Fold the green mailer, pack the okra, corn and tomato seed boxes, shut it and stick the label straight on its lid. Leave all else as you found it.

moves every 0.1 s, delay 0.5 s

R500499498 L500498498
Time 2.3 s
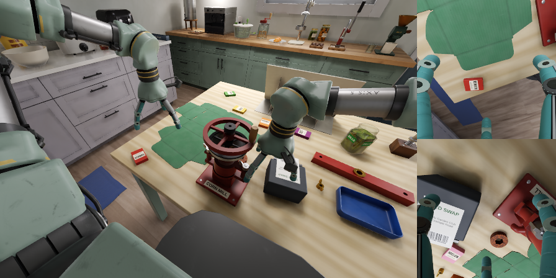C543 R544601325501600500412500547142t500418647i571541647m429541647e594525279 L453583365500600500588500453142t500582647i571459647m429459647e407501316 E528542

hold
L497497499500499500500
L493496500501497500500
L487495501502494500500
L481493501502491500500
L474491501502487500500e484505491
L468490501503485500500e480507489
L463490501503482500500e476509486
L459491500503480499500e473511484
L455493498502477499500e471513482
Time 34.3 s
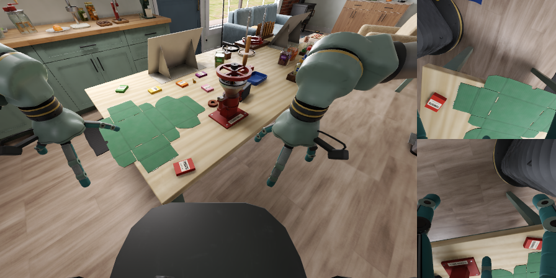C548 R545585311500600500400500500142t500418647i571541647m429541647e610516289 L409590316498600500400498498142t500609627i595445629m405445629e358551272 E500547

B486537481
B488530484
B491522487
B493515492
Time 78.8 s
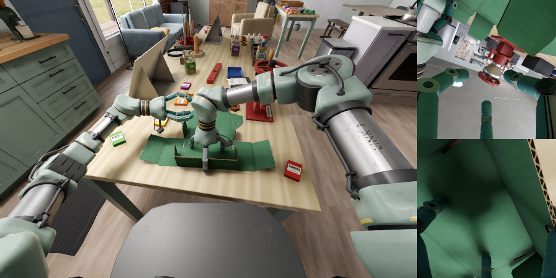C548 R496626344500600495410498456130t500428646i563536646m435537646e557540324 L477597383596517521476588540059t500538647i533482647m467481646e401592305 E500547

L499502483502501500500
Rt500508502i496498501m511493503 L499495483503503500500
Rt500506501i499500500m508494502 L500492482505506501500
Rt500505501i500501500m506495502 L500490480506508501500
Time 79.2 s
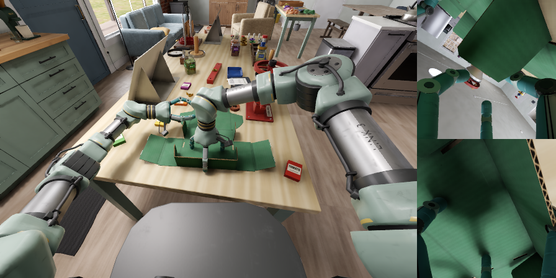C548 R496626344500600495410498456128t500428646i560534647m435537646e557540324 L477609388596518523476593526059t500538647i533482647m467481646e405596306 E500547

Rt500503501i501501500m505495502 L500488477508510501500
Ri501501500m504495501 L499487475509511500500
Rt500502501i501501500m503495501 L497487471511512499500
Ri500501500m502496501 L497488470511513498500t500500499
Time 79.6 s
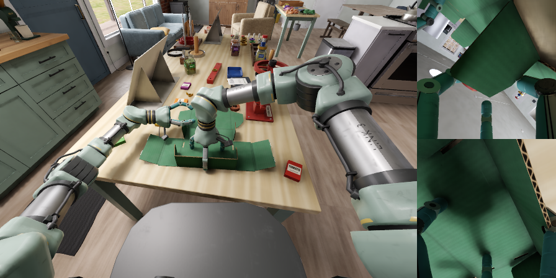C548 R496626344500600495410498457123t500429646i555531648m437538646e557540324 L477610384596518523476592530059t500537647i533482647m467481646e402597302 E500547

Ri500501500 L498492475508510499500
L499496484504506499500
hold
Rt500502500i499501500m502497501
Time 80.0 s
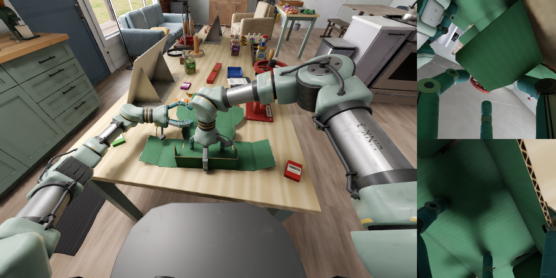C548 R496626344500600495410497456125t500429646i558532647m437539646e557540324 L477606378597517515479588542059t500538647i533482647m467481646e399596301 E500547

Lt500499500
hold
L501501495499501500500
L499499486503505499500t500500501
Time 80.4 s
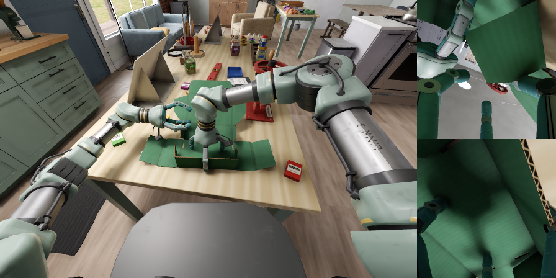C548 R496626344500600495410498456127t500429646i560533646m437539646e557540324 L476602371599515506484584553059t500538646i533482647m467481646e397596301 E500547

L497497476507510498500t500500501e497505494
L495498467511514497500
L494500462512516498500
L495502463511512498500
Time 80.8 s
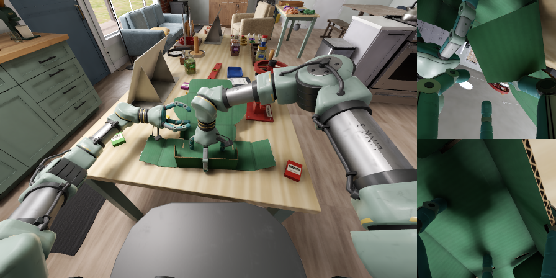C548 R496626344500600495410497456127t500429645i561534646m437539645e557540324 L475602371599514506485583553059t500537646i533482647m467481646e397596300 E500547

L496505466508508499500
L498508471
L499509476503501500500
L500509482507500499500
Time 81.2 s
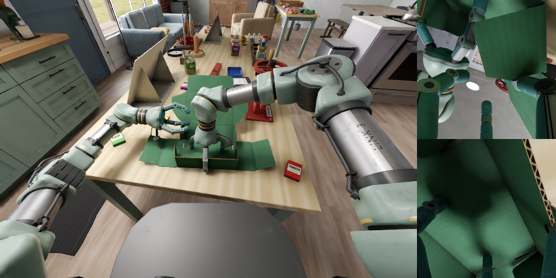C548 R496626344500600495410497456127t500429645i561534646m437539645e557540324 L474601364599512497492579561059t500537647i533482647m467481646e395597299 E500547

L500508488512500499500t500502500
L500509492517500499500
L500510494518500499500t500503500
L501512495517500499500
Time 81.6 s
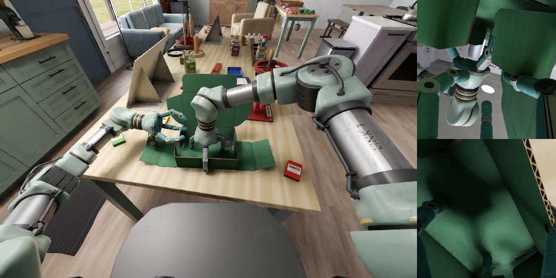C548 R496626344500600495410497456127t500429645i561534646m437539645e557540324 L473602354599512490498572569058t500536647i533482647m467481646e391599294 E500547

L501512496514500499500t500504500
L501511498t500505500
R502508499t500501502i499500501 L501510499505500500500i504502500
R502503499t500500502i500501501m501497502 Li507501500
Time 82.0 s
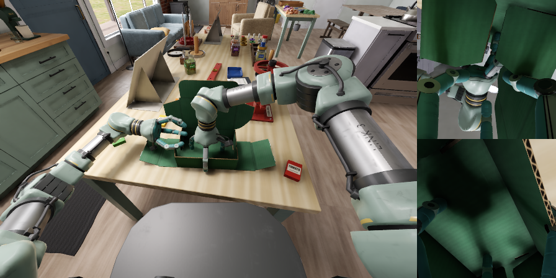C548 R496626344500600495410497456127t500429645i561534646m437539645e557540325 L473605351599512492499562578057t500536647i533482647m467481646e389601290 E500547

R502494499t500498501i503502500m500498501 Lt500506501i509501501
R503479499t500497500i504503500m499499501 Li511501501
R503462499 Lt500507501i513501501
R501446499t500498500 Lt500508501i514502501
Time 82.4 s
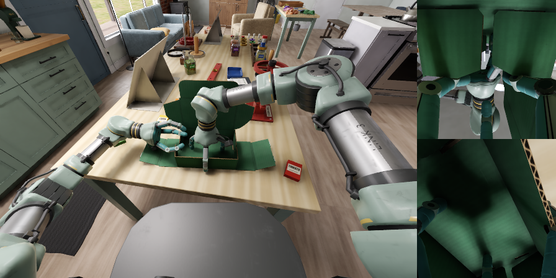C548 R496626345500600495410497456127t500429645i560534646m437539645e557541325 L472606350599512494499550586055t500536646i525479646m467481646e389603289 E500547

R504441498t500506500i496498500m504497500 Lt500509501i514503501
R518449498500503502500t500514500i489494500m510494500 Lt500509501i515504501
R535461497501507503500m510494500 Lt500509501i516504501
R549471497501510505500i490494500m510494500 Li517504501
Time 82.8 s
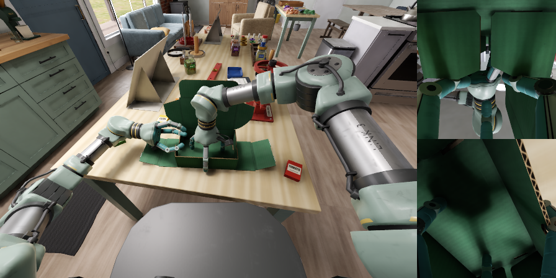C548 R496624344500600492410496456131t500426646i564536647m436537646e558538324 L473606349599512494499549587054t500534646i525478646m467481646e388603288 E500547

R556476496501511505500t500503500i490494500m511494500 Li518505501
R559479496501511505500t500503500i489494500m511494500 Lt500508501i518505501
R559482496501511505500t500505500i490494500m510494500 Lt500508502i519506501
R560486496501512505500t500507500i496498500m504497500 Li519506500
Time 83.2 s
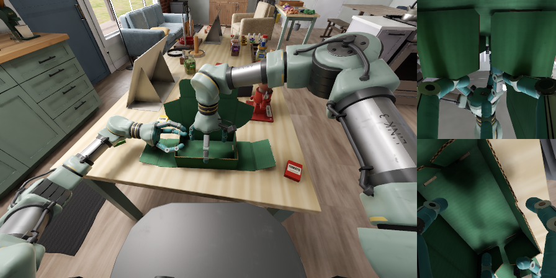C548 R499607344499600492410495457116t500435646i558533647m442533647e564528321 L472606349599512494499549587056t500537646i526478646m467481646e388602288 E500547

R561492497501512505500t500509500i496498500m504498500 Li520507500
R561498498501511505500t500509500 Li520507500
R561502498500511505500t500501500i494496499m506497499 Lt500505500
R561505498500511506500t500511499i481489496m518489496 Li520506499
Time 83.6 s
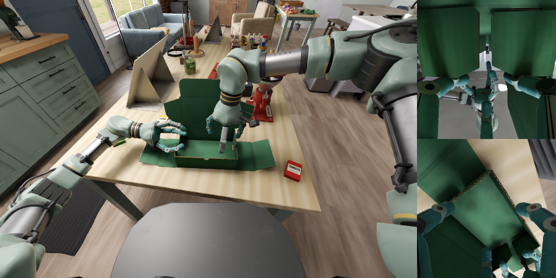C548 R515599343492600494406491468093t500441646i546526647m455526647e583524314 L472605349599513494499549587058t500538646i528479646m467481646e388602288 E500547

R561506498500511506500t500504500i496498500m504497500e548513464 Lt500504500i521506499
R561507499500512506500t500502500i505503501m495503501
R560509500500511505500 Lt500504500
R558513502500512505500 Li522504499
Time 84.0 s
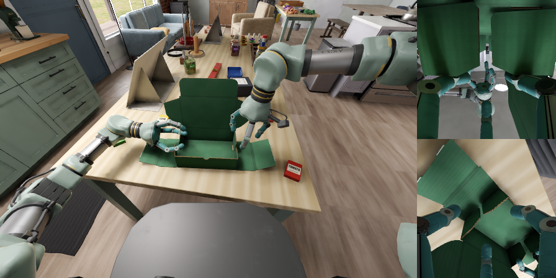C548 R534597342486599497403485480079t500451646i541524647m459524647e602526305 L472605350599513493499550587059t500540648i530481647m467481646e388602288 E500547

R555520505500511505500
R545530507499510505500 Lt500504500i522503499
R534540507499508504500 Li523503499
R519544505 Lt500503500
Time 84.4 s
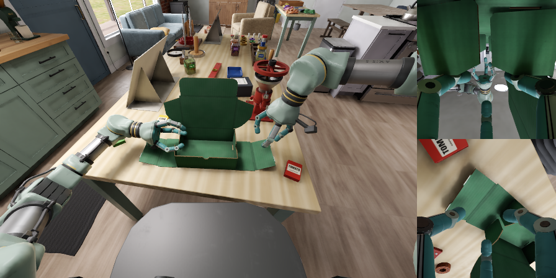C548 R552599342479598499403479492069t500455646i536521646m464521646e617530293 L472605350599513493499550587058t500539647i530483647m467481646e388602288 E500547

R508542503 Li524502499
R501535501
R499527500
R498517500 Li524502499
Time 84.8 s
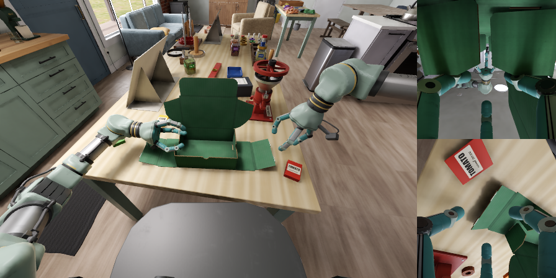C548 R569606343473596501404473503076t500454646i540523646m460523646e625538285 L472605350599513493499550587058t500539647i530483646m467481646e388602289 E500547

R499509500
Li525501499
hold
hold
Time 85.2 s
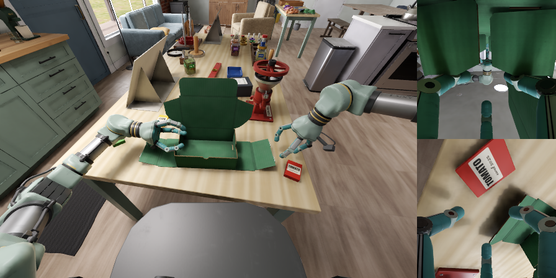C548 R572619344472596501404472506076t500454646i540523646m460523646e625544286 L472605350599513493499550587058t500538646i531482646m467481646e388602289 E500547

Lt500503501
R498499500
R492499502500499500500 Li525501500
R486499505500498501500
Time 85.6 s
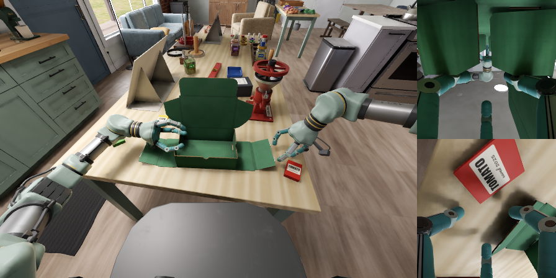C548 R572622344472596502404472506076t500454646i540523646m460523646e625545287 L472605350599513493499550587058t500538646i531482646m467481646e388602289 E500547

R484498505500498504500 Li525501499
R486496504501499508500 L501512496501500499500t500502500
R487492501501500513500
R486490500501500517500e506509493
R482488500501500518500i499503500
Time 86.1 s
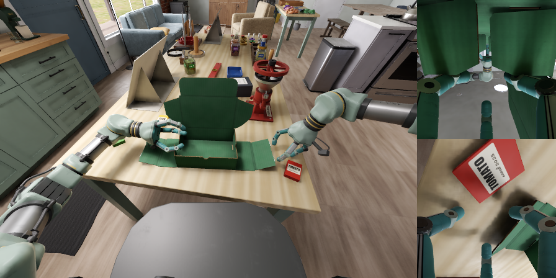C548 R571622345472596501404471506076t500454646i540523646m460523646e624545288 L472605350599513493499550587059t500538647i532481647m467481646e388602289 E500547

R479487501501500518500m499502500 Lt500502500
R476488501501500514500
R474492501501500511500i500501500m500501500
R470497501501500516500t500505500i494497500m506497500
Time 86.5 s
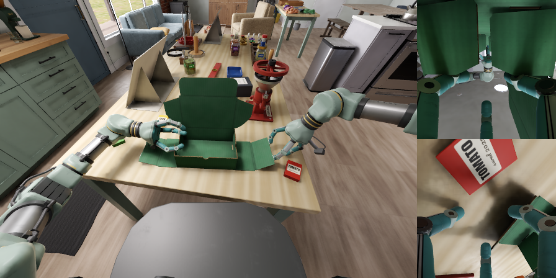C548 R566621346461592502408461505075t500454646i540522646m460522646e625547287 L472605350599513493500550586059t500538647i532481647m467481646e388602289 E500547

R466503501501500524500t500509499i488493498m512493498 Lt500501500
R464506501502501529500t500514497i482490496m518489496
R465505502502501529500t500516497i481489495m519490495 Li524502498
R469503502502501523500t500496501i507505502m494505502
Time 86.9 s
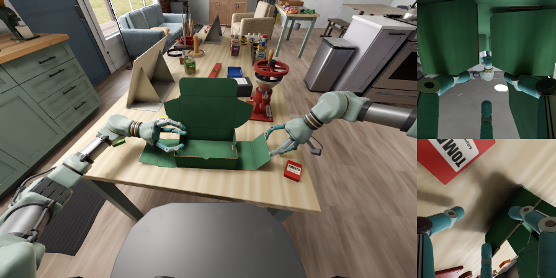C548 R559617346446584503416446504076t500454646i539523646m460523646e626550286 L472605350599513493500550586059t500538647i532481647m467481646e388602289 E500547

R472500501501500516500i515510505m486510505
R478494501i519513505m481513505
R483487500i514509502m487509502
R485482500500500500500i509506501m492506501
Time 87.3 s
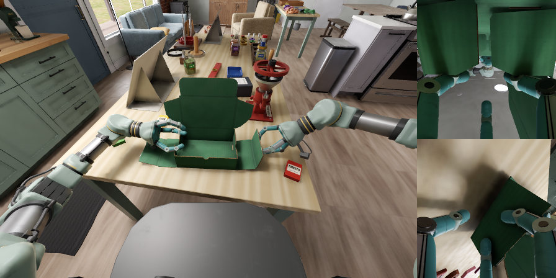C548 R548618347426567504433426503040t500469644i523512643m476512643e626559286 L472605350599513493500550586059t500538646i532481647m467481646e388602289 E500547

R483480500500500498500i502501500m498501500
R478481500500500496500t500507499i490494498m511493498 Li525501498
R472484499500500493500i488492497
R468486500499500490500t500507499i489493498m510494498
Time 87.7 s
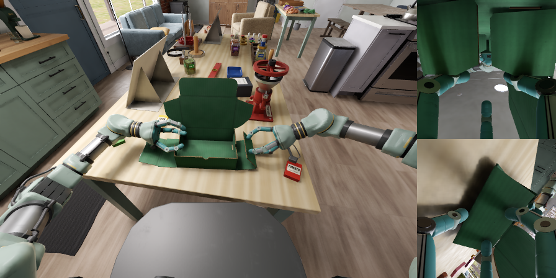C548 R541617347417556504444417503071t500459646i538522647m462522647e625564287 L472605350599513493500550586058t500538646i532481647m467481646e388602289 E500547

R465489501499500487500t500505500i494496499m506496499
R464493501499500485500t500501500i500499500m501499500 Li526502499
R465496501499500484500t500495501i506503501m494503501
R471499500499500484500t500491501i510506501m490505501
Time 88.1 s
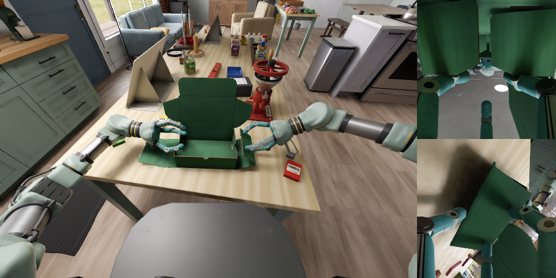C548 R536612348419559504441419503063t500461646i534520646m467520646e623560289 L472605350599513493500550586058t500538646i532481646m467481646e388602289 E500547

R478502500499500484500t500496501i506503501m493503501e472471524
R483506500499500482500t500498500i504502500m494502500e468470524
R485510500499500479500i499500500m499499500e460468527
R488512500499500476500t500506499i492495499m508494499 Lt500502501
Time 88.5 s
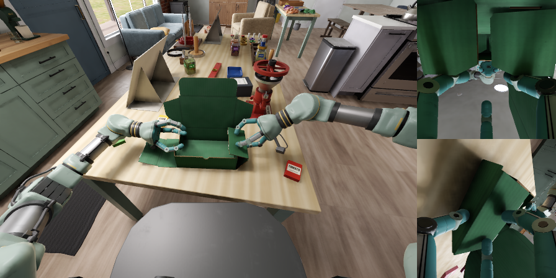C548 R526609348428570503430428504057t500461646i531518645m470518646e617552298 L472605350599513493500551586059t500538646i532481646m467481646e388602289 E500547

R491512500499500475500t500507499
R495511500499500474500
R497510500499500474500t500506499i495497499m507496499
R498509500499500476500t500506500i495497500m506496499
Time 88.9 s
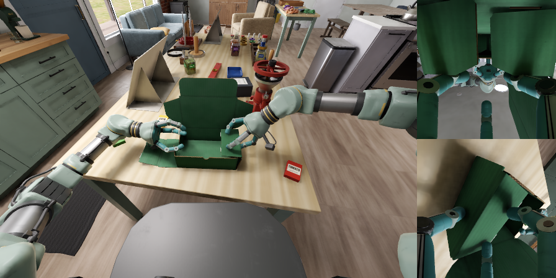C548 R520611348443582502418443504071t500456647i537522646m462522646e607543305 L472605350599513493500551586059t500538646i532481647m467481646e388602289 E500547

R499508500499500478500t500506500i495497500m506496499 Li526502499
R500507500498500482500t500506500i494496499m507495499
R501505500498500485500t500508499i493495498m508495498 Lt500501499i525503499
R502504501497500489500t500509498i492495497m508494497 Li525503499
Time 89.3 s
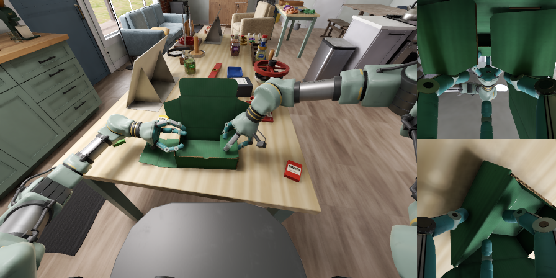C548 R518615348467594501406467505055t500462646i529517645m470518646e593533312 L472605350599513493500551586059t500538647i532481647m467481646e388602289 E500547

R503502501497500493500t500509498i492495498m508494498
R504501501497500497500t500509498i492495498m508494498
R505500501497500501500t500510498i493496498m508494498
R505499501497500503500t500511497i492495497m508494496 Lt500502501
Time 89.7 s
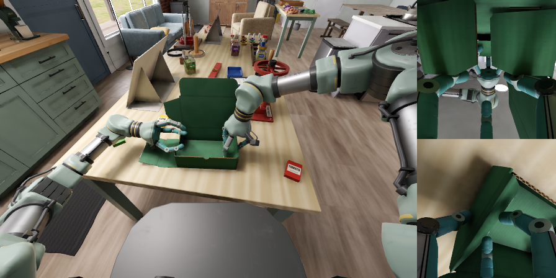C548 R519618348488599500401488505041t500468646i523514645m477514645e581527316 L472605350599513493500551586059t500538647i533481647m467481646e388602289 E500547

R506499501497500505500t500512497i492494497m509493496
R506499502497500506500t500512496i492493496m509492495 Li524504499
R506499502497500507500t500513495i491492495m509491495
R506499502497500507500t500513495i491490495m509490495
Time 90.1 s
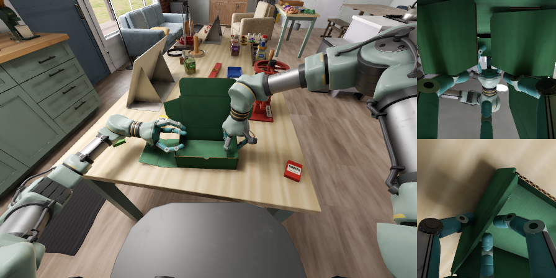C548 R520618349494600496400494506027t500473645i515510643m484511644e577527317 L472605350599513493500551586059t500537646i533481647m467481646e388602289 E500547

R506499502497501506500m508489495
R506499501498501506500t500512495
R506499501499501506500t500512495i492489494m507488495
R506499500500501505500
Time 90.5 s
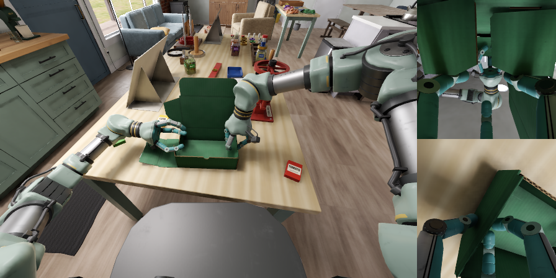C548 R522618349488599493401488506019t500478645i510510642m490511642e581529317 L472605350599513493500551586059t500538647i533481647m467481646e388602289 E500547

R506499500500500504500i491488493m508487494 Li523505498
R505499500501500503500
Lt500501500
Rt500511496i492487493m508486493
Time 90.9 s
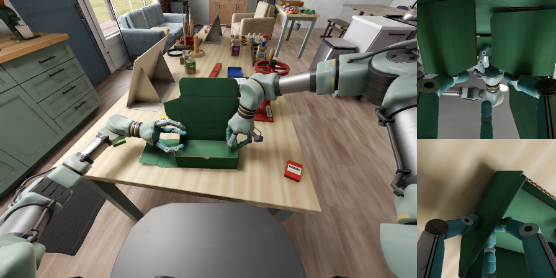C548 R522618349481598491402481507016t500480644i509511643m492511643e586532316 L472605350599513493500551586060t500538647i533481647m467481646e388602289 E500547

hold
Li523505498
Ri491486492m508485492
hold
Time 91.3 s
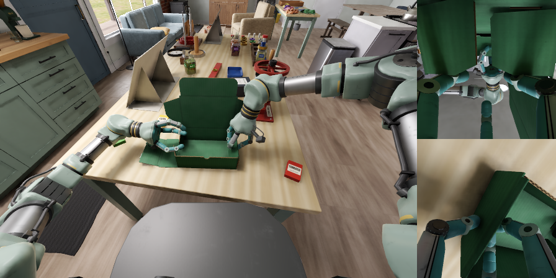C548 R523618349477597491403477507015t500481644i508511643m492511643e588533315 L472605350599513493500551586059t500538647i533481647m467481646e388602288 E500547

hold
Ri493487494m507486494 L505512497t500505500i526503498m497498501
Rt500510496i494487494m506487494 L509512497i527503498
Rt500509497i495488495m505487495 L512512496t500506500i527502498m498499500
Ri496488495m504487495 L513510496i528502498
Rm504488495 L510505496t500506500
Rm503488495 L507498496t500506500i528501497
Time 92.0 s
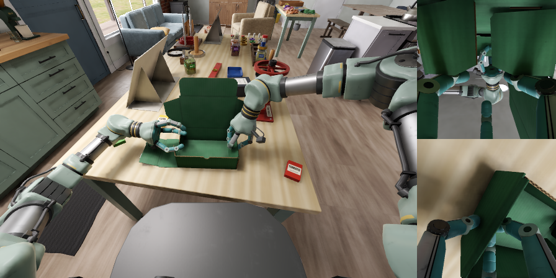C548 R523618349476597491403477507015t500481645i508511643m492511643e588533315 L472605350599513493500551586060t500538647i532481647m467481646e388602289 E500547

L504488496i528501497
Rt500507497i497489496m503488496 L504480495t500498500i508502500m504502500
L510476488500499502500t500489500i491502500m510506500
R502500499500500500500 L518476480497498504500t500488500i486498501m510506500
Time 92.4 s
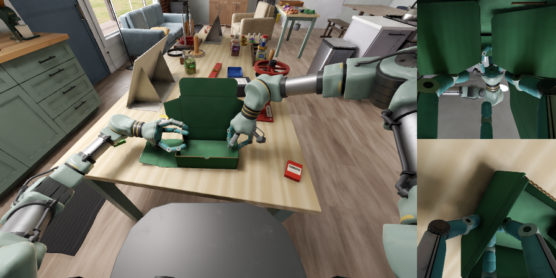C548 R523618349477597491403477507014t500481645i508510643m492511644e588533315 L475605350599513493500550586064t500541646i534482647m465480647e389602289 E500547

L524477474495498507500t500488500i486499500m510506500
L527480470494498508500t500488500i488503500m511506500
L529482470493498508500t500489500i489505500m511506500
Rm502490496 L531484471493497508500t500488500i489506500m511506500
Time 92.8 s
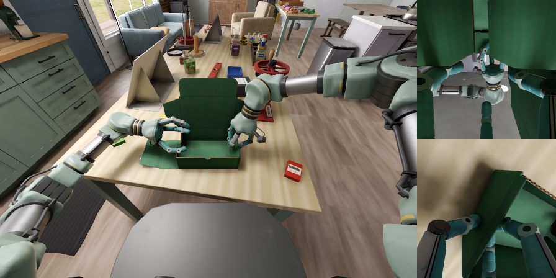C548 R523618349477597491403477507014t500480646i509508643m492510643e589533314 L476600348599513493499551586067t500541646i545483647m469482647e388601289 E500547

L534487473493497509500t500488500i489506500m505503500
L536490476493497509500t500495500i489506500m505503500
L539495480493497509500t500495500i489506500
L540500484493496508500t500497499i496502498m506503498
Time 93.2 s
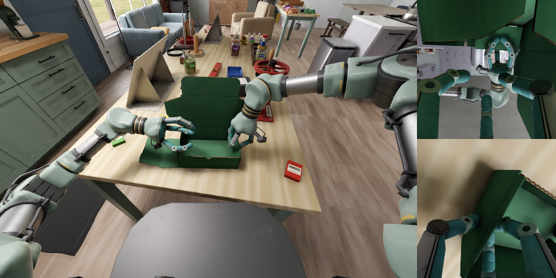C548 R523618349477597491403478507014t500479646i509508643m492509643e589533314 L484594340598521494493555583036t500525646i528484647m481489647e385598288 E500547

L542504487494496508500t500492497i493504495m510506495e525498523
L542507490494496508500t500499500i497502499m502501499
L542509493494496508500t500497499i493504498m504502498
Ri497491496m501490497 L542510494494496508500t500495497i490506496m507504495
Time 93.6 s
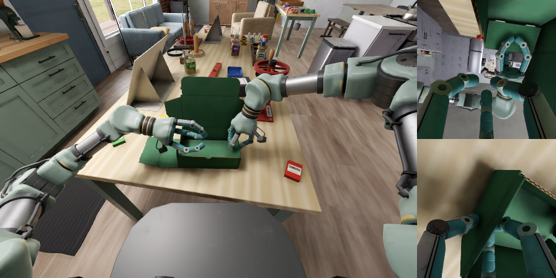C548 R523618349477597491403478507014t500479646i509508643m492509643e588533314 L495592332595530496485560578015t500515647i516491647m488493647e387594292 E500547

L542511495494496508500t500502501i503498502m497498502
L542511494495496507500i503498503m495497503
L539511494
L535510494498498503500
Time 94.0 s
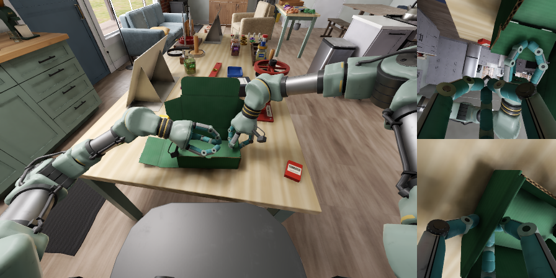C548 R523618349477597491403478507014t500480646i509508643m492509643e588533314 L507594329593538497476564573004t500511645i510494645m494496645e394594299 E500547

L530509495
L525507495
L521505496
L516505496
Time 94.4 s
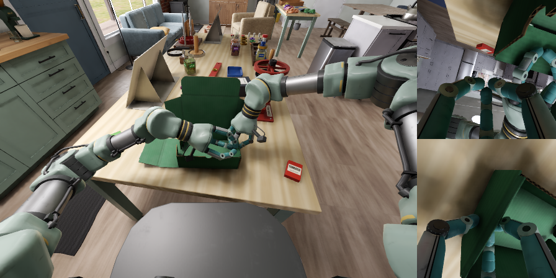C548 R523618349477597491403478507014t500480646i509508643m492509643e588533314 L520598328590545498469566568007t500512646i511494647m491495646e405593306 E500547

L509509497
L502514497
R500500499500500497500 L498516498
R499501499500500494500 L496517499
